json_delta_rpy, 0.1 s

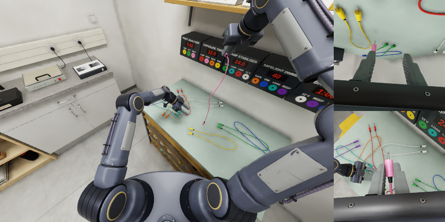R 553 -259 535, 57 0 -82, 1 -100 0, 12. L 575 -150 114, -20 -76 -62, 97 -26 0, 45. Base. Head 0 50. Camera 51 -1 739, 64 0 -77, 0 -100 0

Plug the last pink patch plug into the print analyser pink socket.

{"right": {"grip": 0.00}}
